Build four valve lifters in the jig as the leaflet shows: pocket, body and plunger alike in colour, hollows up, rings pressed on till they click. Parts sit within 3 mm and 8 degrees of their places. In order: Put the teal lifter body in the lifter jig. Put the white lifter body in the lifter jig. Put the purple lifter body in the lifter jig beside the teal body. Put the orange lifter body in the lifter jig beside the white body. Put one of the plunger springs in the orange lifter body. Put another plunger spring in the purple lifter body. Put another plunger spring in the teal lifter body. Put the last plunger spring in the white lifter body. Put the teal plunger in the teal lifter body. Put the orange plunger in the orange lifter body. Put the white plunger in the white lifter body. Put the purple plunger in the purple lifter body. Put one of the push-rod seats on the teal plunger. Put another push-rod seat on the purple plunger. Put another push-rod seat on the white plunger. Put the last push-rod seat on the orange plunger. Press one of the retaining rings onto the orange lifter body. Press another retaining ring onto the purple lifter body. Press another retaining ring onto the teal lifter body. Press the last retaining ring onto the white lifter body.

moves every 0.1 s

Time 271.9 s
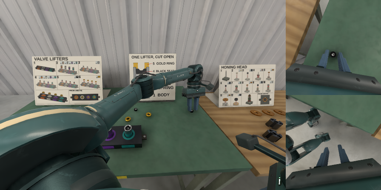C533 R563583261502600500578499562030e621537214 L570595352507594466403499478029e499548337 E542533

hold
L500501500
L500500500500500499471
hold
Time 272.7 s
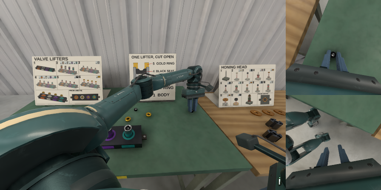C533 R563583261502600500578499562030e621537214 L570596352507594466403500478019e499549337 E542533

L495491498
L488483496
L474483491
L460489486
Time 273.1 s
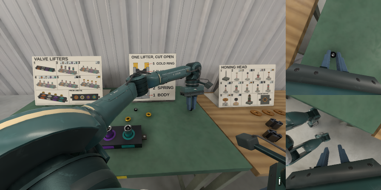C533 R563583261502600500578499562030e621537214 L565591350508594467403500478019e491548341 E542533

L451492483
L449492481
L448493480e443500508
L448493481e445497504
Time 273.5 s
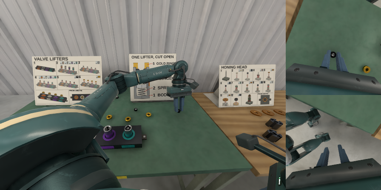C533 R563584261501600500578499562030e621537214 L544588342508594467403500477019e467549347 E542533

L448492481
L448491481
L448490481
L448491481
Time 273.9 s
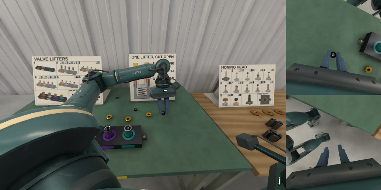C533 R563583261501600500578499562030e621537214 L522584334508594467403500477019e444548346 E542533

L448491481
L448491481
L449491481
L449491481
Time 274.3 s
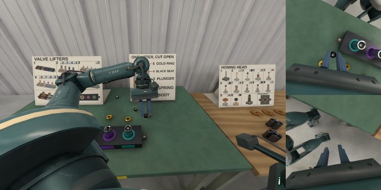C533 R563584261501600500578499562030e621537214 L501580326508594467403500477019e423546338 E542533

L448490482
L448490482
L448491481
L450491481
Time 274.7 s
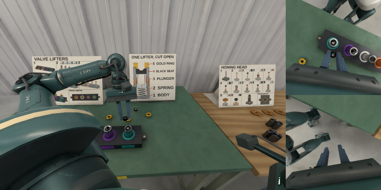C533 R563584261501600500578499562030e621537214 L479576318508594467403500477019e403543321 E542533

L457492484e467498457
L466493488
L481496494
hold
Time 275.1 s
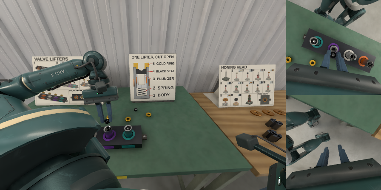C533 R564584261502600500578499562030e621537214 L465574313508594466403500477019e392542306 E542533

hold
L500500500
hold
L501501496
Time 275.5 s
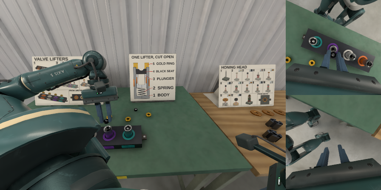C533 R563584261502600500578499562030e621537214 L464574313507594466403500478019e392542306 E542533

L502503493
L502505492
L501507493
L501508495
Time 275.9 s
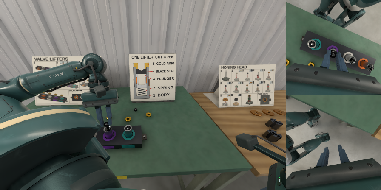C533 R563584261502600500578499562030e621537214 L465576310507594466403500478019e392542305 E542533

L500507497
L500506499
L500506500
L500506500
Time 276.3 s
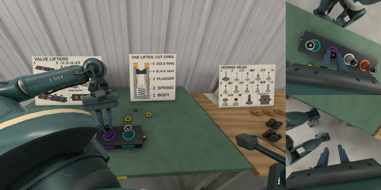C533 R563584261502600500578499562030e621537214 L465578309508594466403500478019e391542304 E542533

L500505500
hold
hold
L500501500500500500514
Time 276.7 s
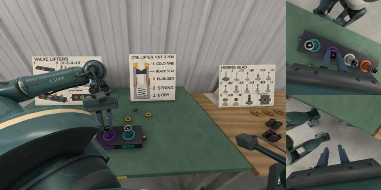C533 R563584261502600500578498562030e621537214 L465579309507594466403500478019e391542304 E542533

L500501500500500500511
hold
hold
L501499501
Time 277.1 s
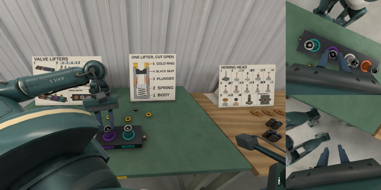C533 R563584261502600500578499562030e621537214 L465580309507594466403500478030e391542304 E542533

L503494506
L506491514
L512496526
L518504536500500500512
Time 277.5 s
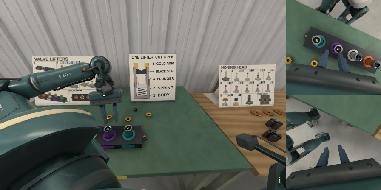C533 R563584261502600500578498562030e621537214 L469578317507594466403500478030e394542310 E542533

L522509542
L524511544
L524512544
L525513544
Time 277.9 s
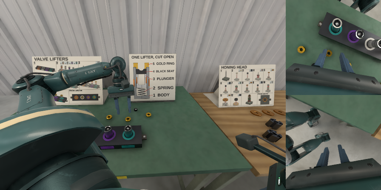C533 R563584261502600500578498562030e621537214 L479583336507593465403499478042e405543324 E542533

L525512543
L524511542
L520509537
L515507528
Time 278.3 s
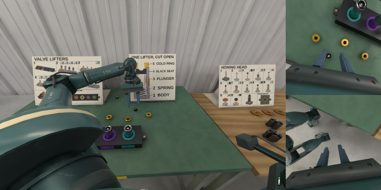C533 R563584260502600500578498562030e621537214 L488587352507593465403499478042e418547334 E542533

L508504516
hold
hold
hold
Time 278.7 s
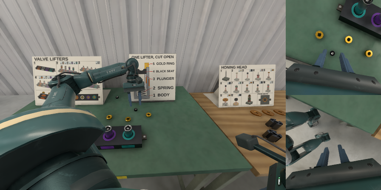C533 R563584261502600500578498562030e621537214 L489588355507594466403500478042e421548336 E542533

L500507500
L500514500500500500494
L500518500e499499500
L500516500500500500490
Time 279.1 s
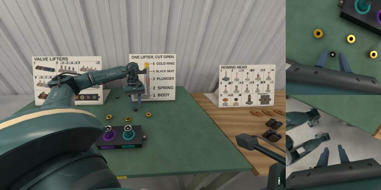C533 R563584260502600500578499562030e621537214 L489593355507594466402499478031e420548336 E542533

L500511500
L499507500
hold
L500502500
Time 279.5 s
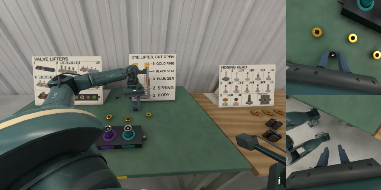C533 R563584261502600500578499562030e621537214 L489596355507594466403500478029e420548336 E542533

L500501500500500500471
hold
hold
hold
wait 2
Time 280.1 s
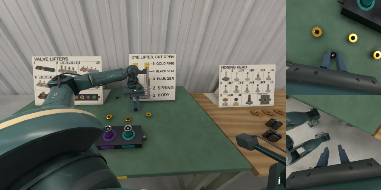C533 R563584261502600500578499562030e621537214 L489596355507594466403500478018e420548336 E542533

L497491497
L492482493
L482480483
L472484474
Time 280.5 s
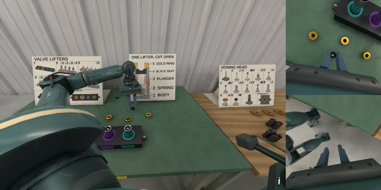C533 R563584260502600500578499562030e621537214 L484590350507594466403500478018e416546333 E542533

L465487468
L462487467
L462486466
L462485465
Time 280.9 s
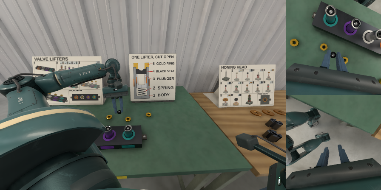C533 R563584261502600500578499562030e621537214 L468584336508594467403500478018e401542319 E542533

L462484465e470495457
L462484466e472499454
L462484466e477493451
L463485467e480483446
